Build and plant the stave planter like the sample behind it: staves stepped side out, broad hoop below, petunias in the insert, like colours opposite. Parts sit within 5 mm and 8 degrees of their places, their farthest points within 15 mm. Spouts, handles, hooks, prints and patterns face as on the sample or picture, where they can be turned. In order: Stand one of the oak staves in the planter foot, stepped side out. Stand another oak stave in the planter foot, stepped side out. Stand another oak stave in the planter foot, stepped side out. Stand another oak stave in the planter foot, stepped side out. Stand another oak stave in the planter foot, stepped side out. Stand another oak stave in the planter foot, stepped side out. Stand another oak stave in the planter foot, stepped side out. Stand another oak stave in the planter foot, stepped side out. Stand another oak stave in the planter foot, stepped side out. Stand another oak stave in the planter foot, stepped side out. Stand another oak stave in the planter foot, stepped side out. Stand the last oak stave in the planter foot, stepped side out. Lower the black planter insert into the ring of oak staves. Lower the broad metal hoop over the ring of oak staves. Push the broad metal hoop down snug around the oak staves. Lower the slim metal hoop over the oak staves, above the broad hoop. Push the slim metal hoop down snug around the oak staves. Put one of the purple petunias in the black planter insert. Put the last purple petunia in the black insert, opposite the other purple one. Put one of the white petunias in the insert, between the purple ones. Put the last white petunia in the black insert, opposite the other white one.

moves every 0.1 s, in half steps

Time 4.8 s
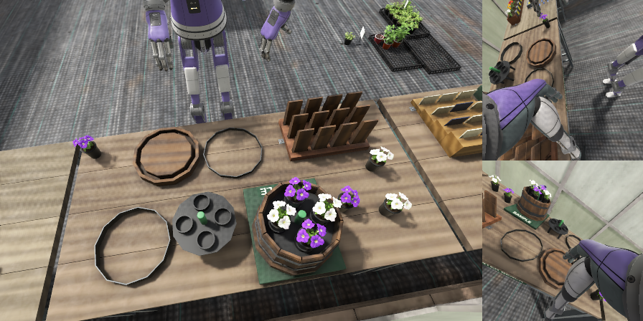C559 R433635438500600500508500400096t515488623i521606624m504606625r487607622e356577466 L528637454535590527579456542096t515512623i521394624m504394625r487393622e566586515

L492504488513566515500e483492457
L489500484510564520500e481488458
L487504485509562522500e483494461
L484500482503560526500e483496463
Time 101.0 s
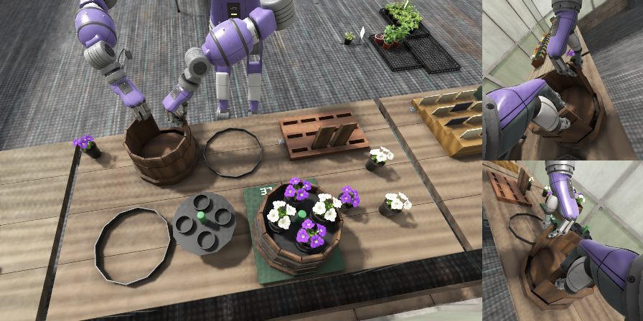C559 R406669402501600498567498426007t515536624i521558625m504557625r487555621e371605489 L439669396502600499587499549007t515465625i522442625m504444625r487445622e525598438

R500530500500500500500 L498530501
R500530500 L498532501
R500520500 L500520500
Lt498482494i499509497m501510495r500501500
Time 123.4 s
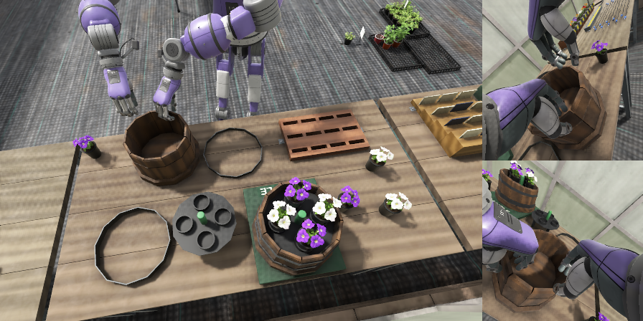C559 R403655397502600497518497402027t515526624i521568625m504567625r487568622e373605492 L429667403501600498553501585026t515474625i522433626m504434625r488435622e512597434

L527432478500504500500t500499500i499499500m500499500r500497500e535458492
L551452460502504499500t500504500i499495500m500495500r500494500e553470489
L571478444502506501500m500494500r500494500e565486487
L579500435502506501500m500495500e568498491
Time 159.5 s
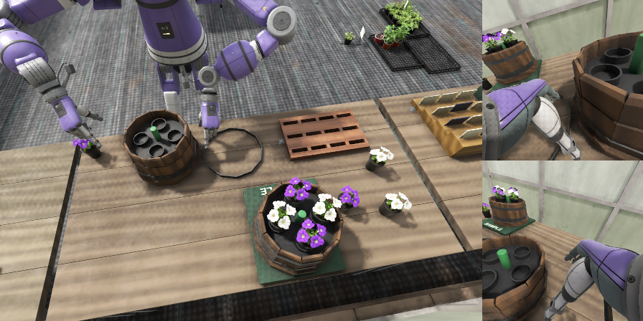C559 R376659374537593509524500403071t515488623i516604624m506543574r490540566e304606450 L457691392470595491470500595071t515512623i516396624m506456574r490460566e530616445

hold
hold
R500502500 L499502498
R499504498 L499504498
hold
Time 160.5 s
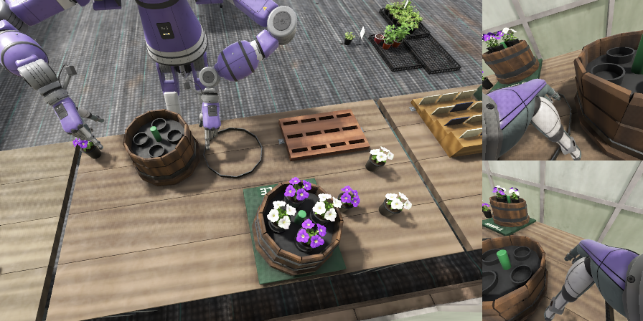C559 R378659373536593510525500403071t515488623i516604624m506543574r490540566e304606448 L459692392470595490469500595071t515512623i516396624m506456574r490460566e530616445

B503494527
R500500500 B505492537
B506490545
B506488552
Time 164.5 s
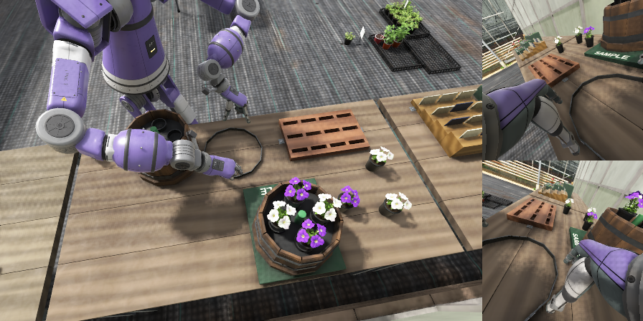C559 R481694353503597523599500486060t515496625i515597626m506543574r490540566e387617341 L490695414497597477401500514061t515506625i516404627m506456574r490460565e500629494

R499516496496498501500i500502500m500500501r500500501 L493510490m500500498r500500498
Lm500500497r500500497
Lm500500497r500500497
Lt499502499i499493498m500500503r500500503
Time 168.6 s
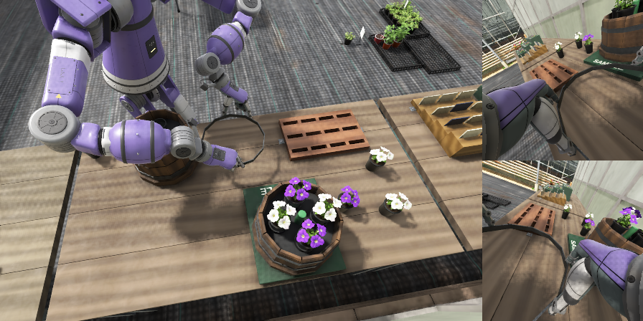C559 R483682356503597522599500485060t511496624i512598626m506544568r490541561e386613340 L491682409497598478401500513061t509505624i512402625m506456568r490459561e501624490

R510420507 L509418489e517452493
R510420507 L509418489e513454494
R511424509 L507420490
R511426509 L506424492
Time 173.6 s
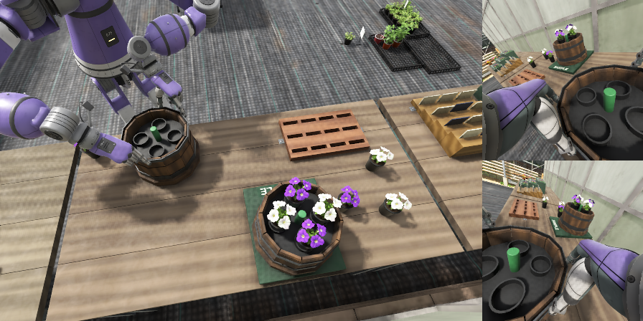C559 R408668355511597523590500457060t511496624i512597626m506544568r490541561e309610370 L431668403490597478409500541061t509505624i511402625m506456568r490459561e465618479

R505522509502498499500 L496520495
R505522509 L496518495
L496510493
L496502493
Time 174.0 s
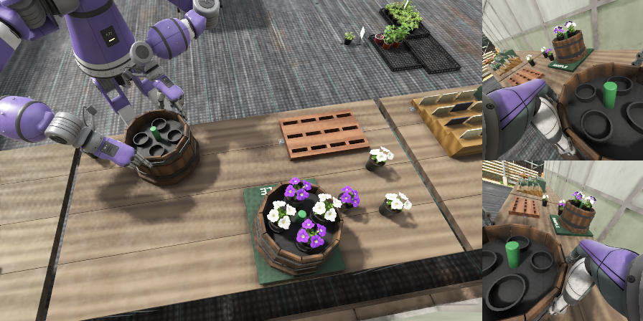C559 R408672355511597523590500457060t511495624i512597626m506544568r490541561e309612371 L431672403490597478409500541061t509505624i511402625m506456568r490459561e464620479

R505500509501496498500
hold
R505500509502498499500
hold
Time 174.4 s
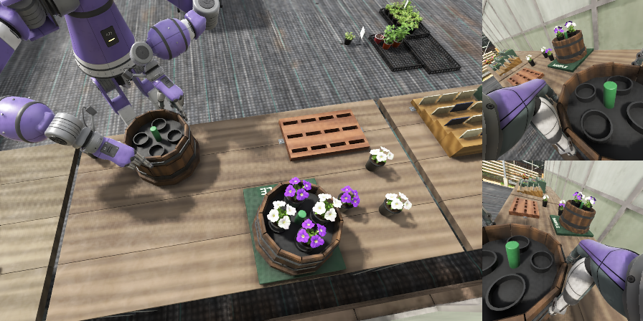C559 R408673355511596524590500457060t511495624i512597626m506544568r490541561e309612371 L431672403490597478409500541061t509505624i511402625m506456568r490459561e464620479

hold
R501500502 L501500502
R498500494t504502501i503502500m500500501r500500501 L505500509496502501500t506498501i504502501m500500502r500500501
R498498494503498497500t503496500i502506499m500500504r500499504 L504498507493502504500t505503500i503496500m500500504r500501503
R499494498509498495500t502492499i501509498m500500506r500499505 L501494504489500505500t503507499i501492498m500500506r500501505
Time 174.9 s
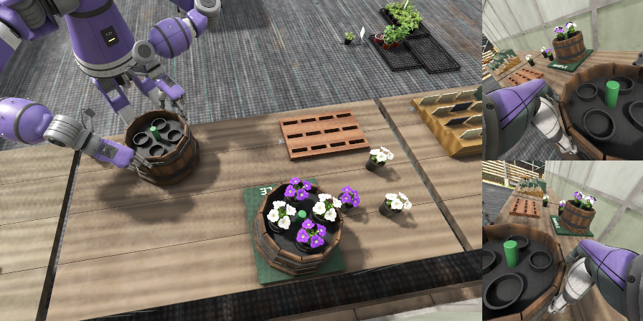C559 R408673354512596525591500458061t514495624i514599626m506543570r490541562e309612371 L431672405489596475409500542061t513505624i515402626m506456570r490459562e465621482

R499490498517500493500t502492498 L501490504483500507500t502507499i501492498
R499488496524500489500r500500502 L501488504478500511500t501505499
R499486496524500489500 L501488504476500511500t500502499i500497499e514504542
R499488496522500489500t500499500 L501490504478500511500
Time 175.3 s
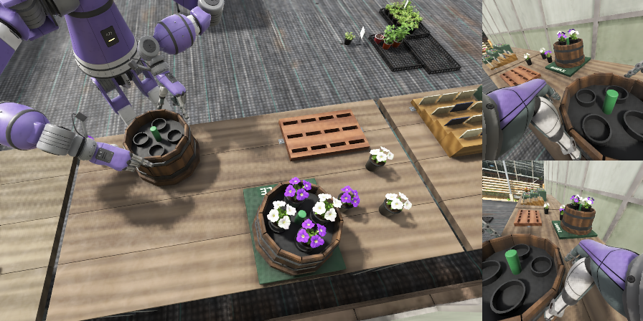C559 R408670354518590540591500458071t515488623i515604624m506544574r490540566e309613371 L431670405482590461409500542073t515513623i515394624m506456574r490460566e468622489

R499492498517500493500 L501492502483500507500t500499500
R500496500509500495500 L502494499489500505500
R502498506 L498498494
R504500513502500499500 L494500487
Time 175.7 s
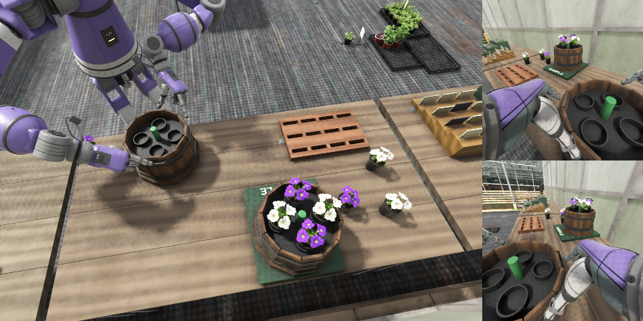C559 R408668354522586547591499458071t515487623i515604624m506544574r490540566e309614371 L431668404478586454409500542072t515512623i515394624m506456574r490460566e469623493

R506500515 L492500486
R505502511 L494502487
R504510507 L498512492
R501522504 L499522496
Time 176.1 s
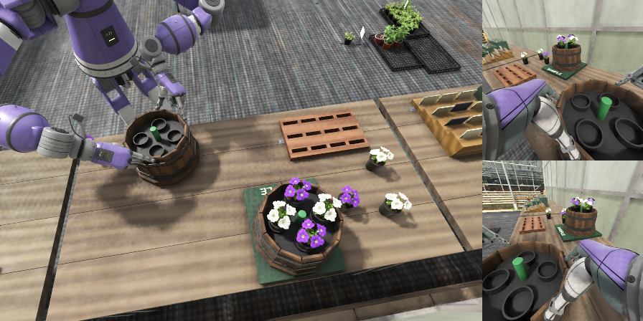C559 R409669357522585547591500458073t515486622i515604624m506544574r490540566e309614371 L430669402478586454409500542075t514514622i515393623m506456574r490460566e467624491

R501532504 L497530497t502497502i501502501
R504532505t501503501 L498532494e494512493
R504528505i501502500e506504498 L498530492t505494503e493510492
R502528508t501506502 L495526491t505492503i502504502e491512492
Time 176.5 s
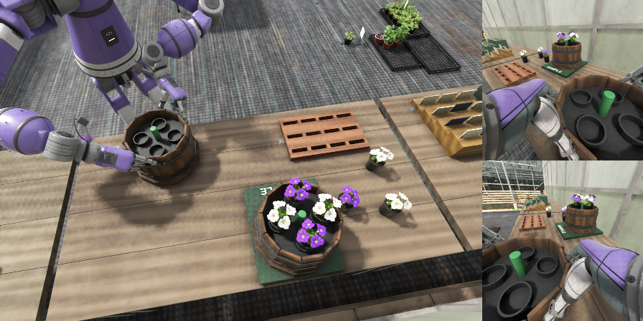C559 R409674357522585547591500458076t514484621i515606624m506544574r490540566e310616372 L430674402479586453409500542079t512518620i514391622m506456574r490460566e467626491

R504520505t501507502 L495520491t506490503i502505502
Rt501508503 Lt507489504i502507503
Rt501509503 Lt507488504
Rt502510503i500498501 Lt507488504i502510504
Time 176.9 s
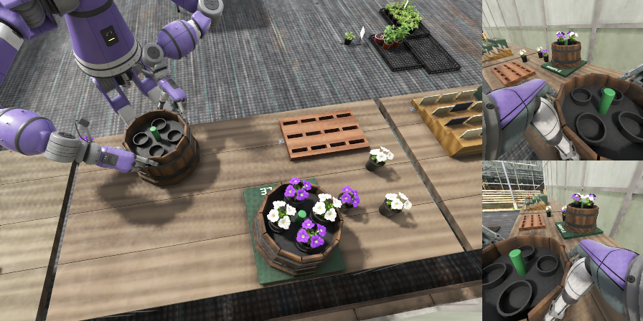C559 R409675357522585547591500458077t514483621i515608623m506544574r490540566e311616371 L430675402478586453409500542079t513517621i515390622m506456574r490460566e466626491

R502516506500500500500t502511503i500497501 Lt507487504i501510504
Rt502511504 Lt507485505i501511504
Rt502512504i500496502 Lt507484505i501511504
R499506498i500495502 L500504500t507483505i501512504
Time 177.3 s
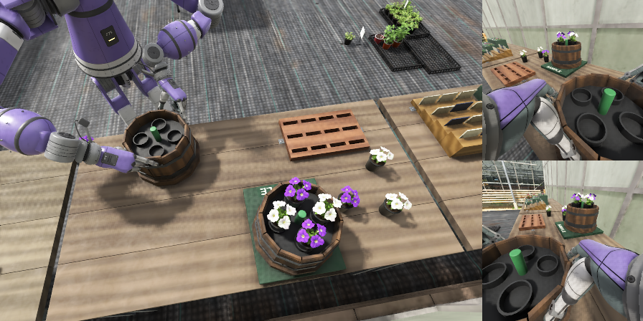C559 R409675357521586547591500458077t514484622i515609623m506544574r490540566e311616371 L430675402478586453409500542078t514517621i516391622m506456574r490460566e466626491

R495496489t502513504i500494502 L503494510i501513504
R492486479t502512504 L509486516t506484504i500513504
R490474474 L512476521
R490454480496506501500i500503499 L515452523502500499500t504493502i500503501
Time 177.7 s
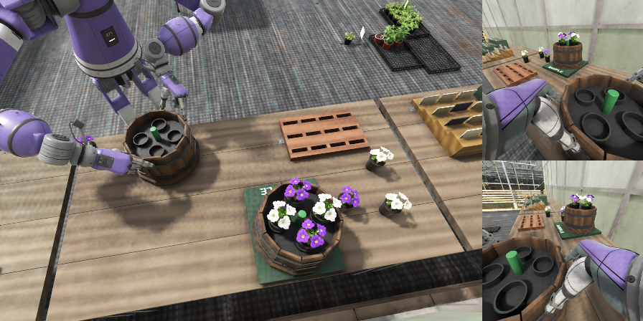C559 R407672353521585547591500458060t516496626i516599626m506544574r490540566e310615371 L431672405478586454409500542058t519503625i516403626m506456574r490460566e468625495

R492442488491510505500t499494498i500506498 L522436525505504496500t501499501i499494498e523450520
R496450495484516509500t499491497 L547450534511510495500t496508498i499491497e529438544
R499470502479520512500t499492498 L572476546517516493500t495511497e529442571
R502478506477524513500t499495499 L586500552518520491500t496510497e520452584
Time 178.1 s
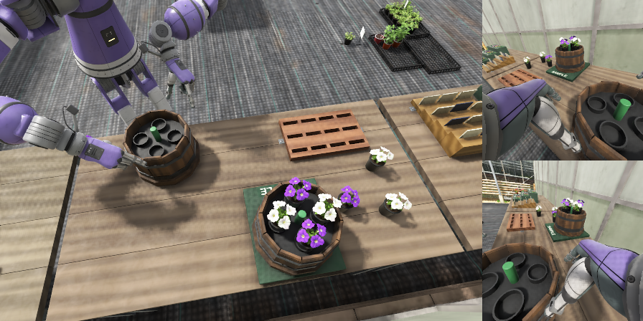C559 R406662351521591535586500449068t516490623i516602625m506544574r490540566e306608371 L441662413479590462412500548066t517507625i515396624m506456574r490460566e474614505

R504480505479524514500 L588516551518520491500e511462580
R501486502486518510500 L585522548518518489500e504470570
R500492500492512507500 L577522544516516489500e500476558
R499496498495506504500 L560516535512512492500
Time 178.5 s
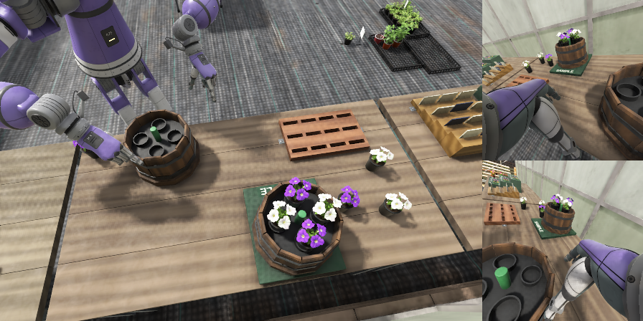C559 R406658352517596521578500437071t515487623i516602625m506544574r490540566e305605371 L460666424482595476420500560072t516512623i515395624m506456574r490460566e475606520

L537508520507508496500
L520504511503504497500
hold
hold
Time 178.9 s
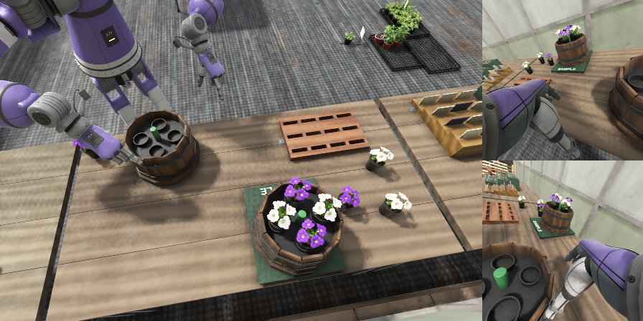C559 R407658352517596520577500437071t515488623i516602625m506544574r490540566e305605371 L465667427483597480422500563072t516512623i515395624m506456574r490460566e475605524

hold
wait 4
Li501500500m500500504r500500501
Li503499500m499499520r500502514
Li504499500m498478542r499493538
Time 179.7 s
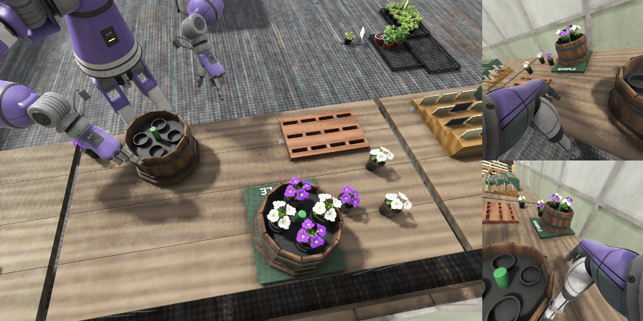C559 R407658352517596521577500437071t515488623i516602625m506544574r490540566e305605371 L465667427483597480422500563071t516512623i517395624m506457581r490461569e475605524

Li504500500m498445544r497456553
Lm499446529r498439541
Lm500461509r499448516
Lm500482500
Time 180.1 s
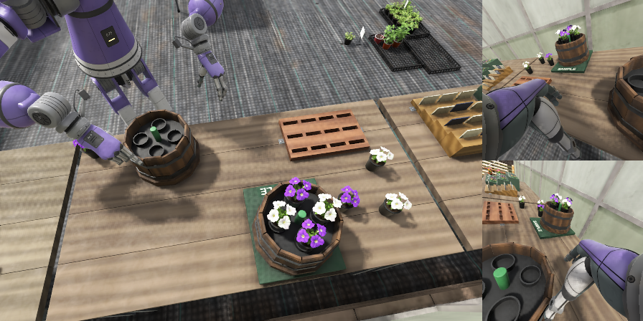C559 R407658352517596521577500437071t515488623i516602625m506544574r490540566e305605371 L465667427483597480422500563096t516512623i520395624m504402626r488406624e475605524

Lm500492499r500487498
hold
Lr500495499
hold
Rm500500503
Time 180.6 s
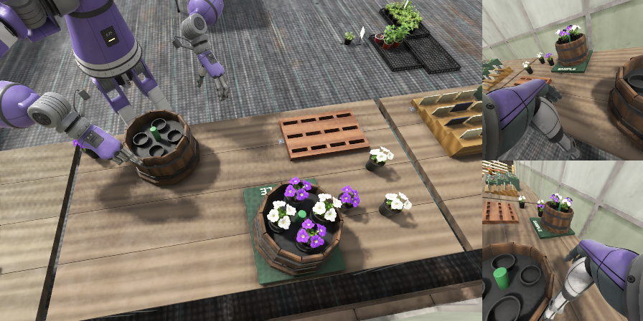C559 R407658352517596521577500437071t515488623i516602625m506544574r490540566e305605371 L465667427483597480422500563096t515512623i520395624m504394625r488393622e475605524

Ri502503499m499504520r500498511
Ri504503499m498525542r498510538
Ri505503499m498549544r497538553
Rm499557528r496564541
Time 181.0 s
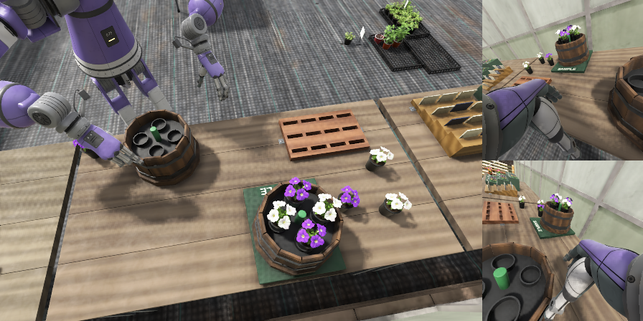C559 R407658352517596521577500437081t515488623i519602625m504566616r488549605e305605371 L465667427483597480422500563096t515512623i520395624m504394625r488393621e475605524

Rm500532509r499549519
Rm500519501r501531501
Rr501513498
hold
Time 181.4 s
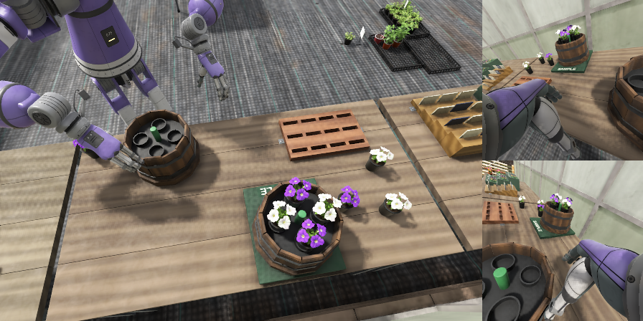C559 R407658352517596521577500437096t515488623i521601626m504605626r487604623e305605371 L465667427483597480422500563096t515512623i520395624m504394625r488393621e475605524

Rr500503499
hold
B501501499
B501503497
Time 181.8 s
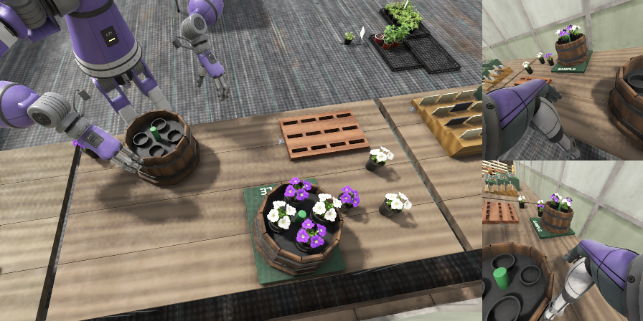C559 R406658351517596521577500437096t515488623i521601626m504607626r487607622e306605371 L465667427483597480423500563096t515512623i520395624m504394625r488393621e475605524

B501506493
B502509490
B503512487
B504514485
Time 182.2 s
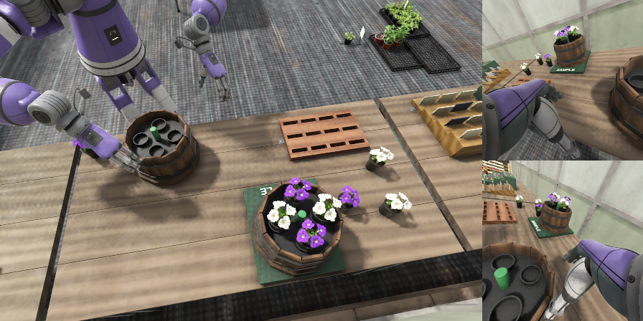C559 R406658352518596520575500434096t515488623i521601626m504607626r487607622e305605374 L467667426483597481425500566096t515512623i520395624m504394625r488393621e480605522

B505516482
B505518479
B506521476
B506524473
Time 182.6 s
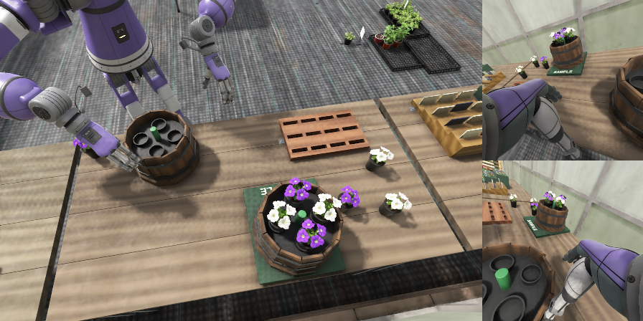C559 R405658354519596519571500429096t515488623i521601626m504607626r487607622e306605382 L470667423482597482429500571096t515512623i520395624m504394625r488393621e489605519

B507526471
R502500501 B508527469
B508529467
B509531465
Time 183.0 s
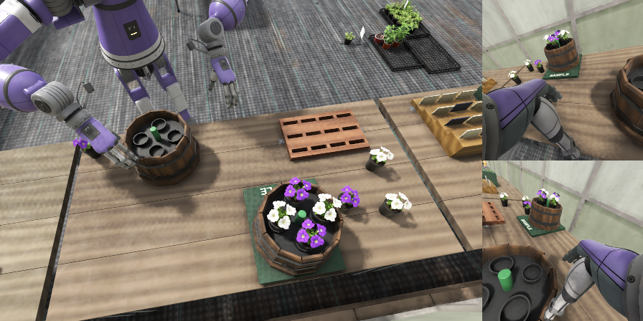C559 R403659356521596517563500423096t515488623i521601626m504607626r487607622e307605393 L475667419480597484436500577096t515512623i520395624m504394625r488393621e503605513

B509533463
B510533462
B510534460
B511537458
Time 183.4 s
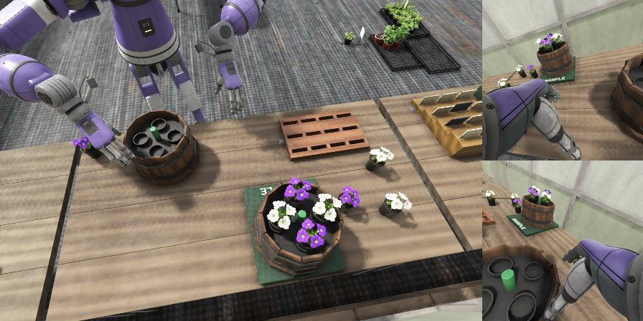C559 R401658359523596514554500416096t515488623i521601626m504607626r487607622e311605407 L480667413478597486446500584096t515512623i520395624m504394625r488393621e519605503

B511537458
B511538458
B511538457
B511538456
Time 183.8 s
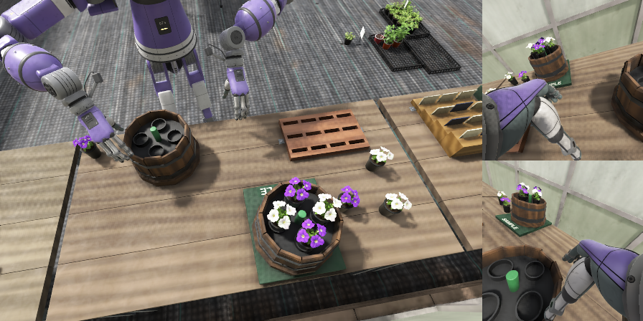C559 R400658363524596511542500409096t515488623i521601626m504607626r487607622e317605423 L486667406476597489458500591096t515512623i520395624m504394625r488393621e535605490

B511539455
B511539455
B512540455
B512539456
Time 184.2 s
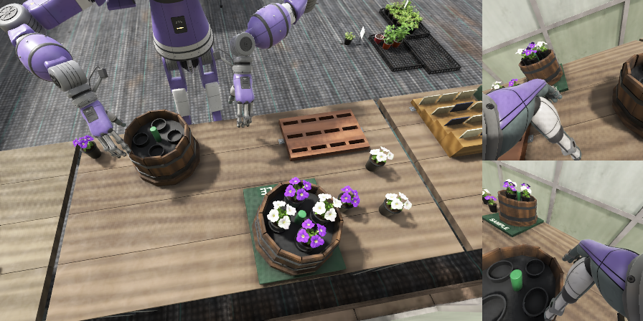C559 R400658368526596508529500404096t515488623i521601626m504607626r487607622e325605438 L490667398475597493470500596096t515512623i520395624m504394625r488393621e550605475

B511538457
B511538457
B511538457
B511537458
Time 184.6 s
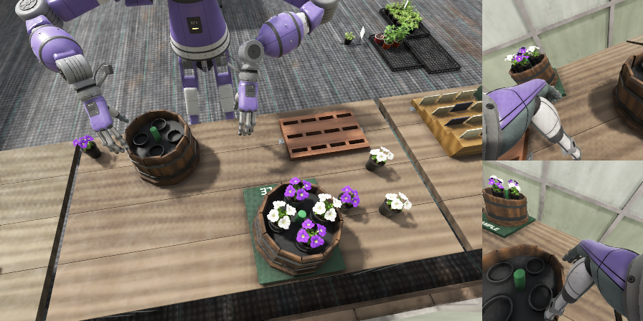C559 R399658371526596504517500401096t515488623i521601626m504607626r487607622e334605451 L493667390474597496483500599096t515512623i520395624m504394625r488393621e563605458

B510535460
B509533463
B509532464
B509530466
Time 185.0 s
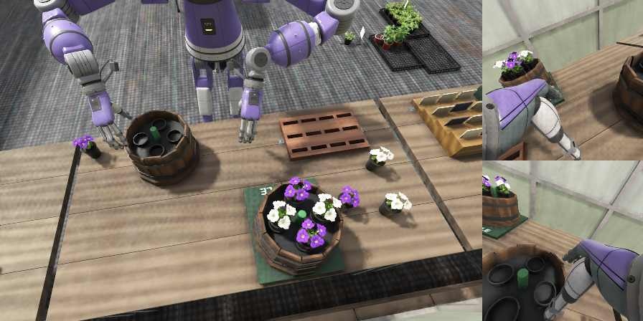C559 R400658375527596501505500400096t515488623i521601626m504607626r487607622e344605461 L495667382474597499494500600096t515512623i520395624m504394625r488393621e572605442

B508528467
B508527469
B507525472
B506523474
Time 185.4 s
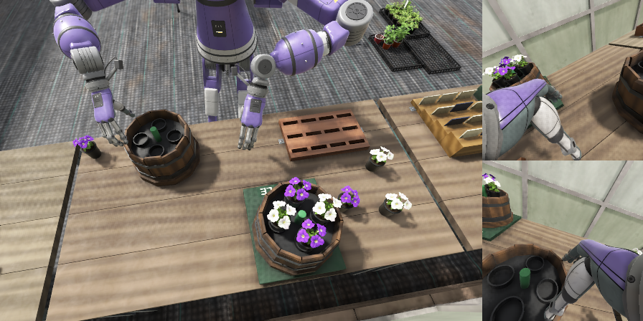C559 R400658377527596499496500400096t515488623i521601626m504607626r487607622e353605469 L495667376474597501503500600096t515512623i520395624m504394625r488393621e578605428

B505520477
B505518480
B504516482
B504513485
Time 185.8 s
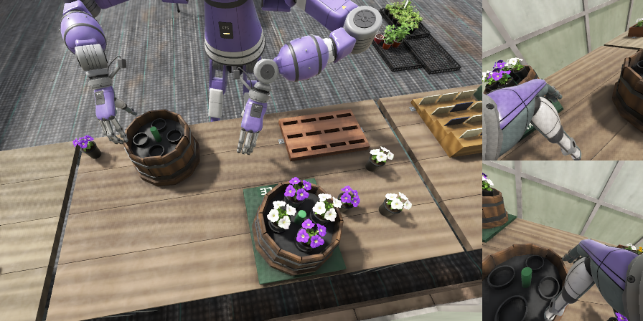C559 R400658379527596497490500400096t515488623i521601626m504607626r487607622e359605473 L496667372474597503509500600096t515512623i520395624m504394625r488393621e581605418

B503510489
B502507492
B501505494
hold
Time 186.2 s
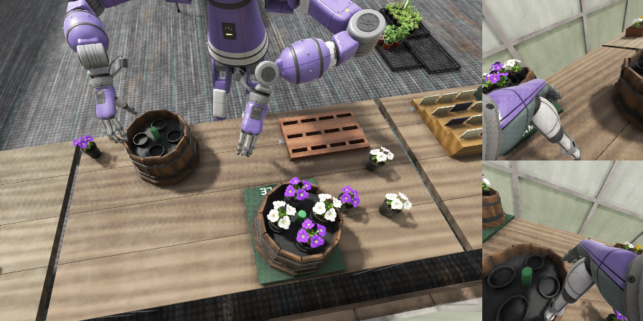C559 R400658380526596497488500401096t515488623i521601626m504607626r487607622e362605475 L496667371474597503512500599096t515512623i520395624m504394625r488393621e583605414

hold
hold
hold
hold
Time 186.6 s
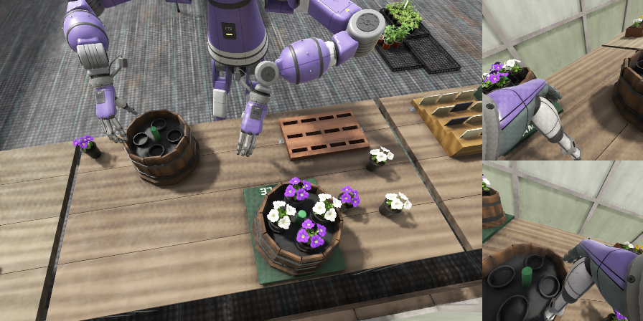C559 R400658380526596497488500401096t515488623i521601626m504607626r487607622e362605475 L495667371474597503512500599096t515512623i520395624m504394625r488393621e583605414

hold
hold
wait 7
R487504500502506506500t500507502i500501500m500498500r500498500 L521498492499504496500t500493502i501506502m500502500r500503500
R470508498501510512500t500510502i500495500m500492500r500492500 L544498481499508490500t500490502i501510502m500508500r500508500
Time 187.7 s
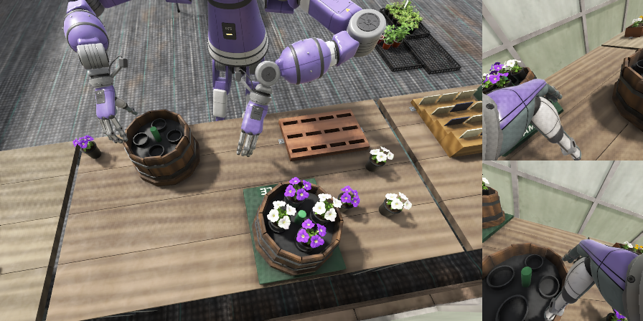C559 R399659380525597497486500401096t515489623i521601626m504606626r487606622e362605475 L497667370475597503513500599096t515511623i521396624m504394625r488394621e584605415

R453512497503516518500i500492500m500488500r500488500 L568500470497512484500m500512500r500512500
R442516494504522522500t500505500i500497500m500490500r500495500 L584504465496516480500i500505500m500505500r500505500
R436518494505524526500t500503499i500498499m500496499r500495500 L595506462496520478500t499497500i500503500m500505500r500505500
R433516492507524525500m500498500 L597510461494522479500m500503500e530480533
